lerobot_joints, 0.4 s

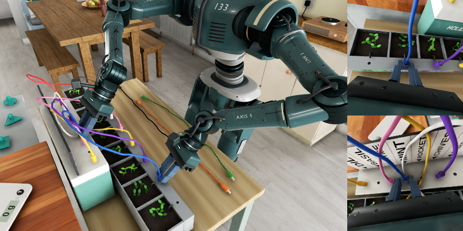R joints 92 2 -112 69 57 -56 79, 634 34 168, 65 5 -76, 9 -100 1, 22. L joints 74 66 -107 116 25 -43 73, 486 266 87, 65 -11 -75, -18 -98 0, 19. Torso joints 466. Base. Camera 727 670 673, -45 -65 -61, -82 57 0
{"right_j1.pos": 91.6, "right_j2.pos": 2.5, "right_j3.pos": -111.6, "right_j4.pos": 69.0, "right_j5.pos": 56.8, "right_j6.pos": -56.3, "right_j7.pos": 79.4, "right_grip.pos": 20, "left_j1.pos": 74.1, "left_j2.pos": 65.7, "left_j3.pos": -107.1, "left_j4.pos": 116.3, "left_j5.pos": 24.9, "left_j6.pos": -43.5, "left_j7.pos": 72.8, "left_grip.pos": 17, "t1.pos": 465.8, "forward.pos": 0.0, "left.pos": 0.0, "turn_left.pos": 0.0}

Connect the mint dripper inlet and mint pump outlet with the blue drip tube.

{"right_j1.pos": 91.6, "right_j2.pos": 2.6, "right_j3.pos": -111.4, "right_j4.pos": 68.9, "right_j5.pos": 56.7, "right_j6.pos": -56.3, "right_j7.pos": 79.1, "right_grip.pos": 20, "left_j1.pos": 74.2, "left_j2.pos": 65.5, "left_j3.pos": -107.0, "left_j4.pos": 116.0, "left_j5.pos": 25.2, "left_j6.pos": -43.3, "left_j7.pos": 72.6, "left_grip.pos": 25, "t1.pos": 465.8, "forward.pos": 0.1, "left.pos": 0.0, "turn_left.pos": 0.0}
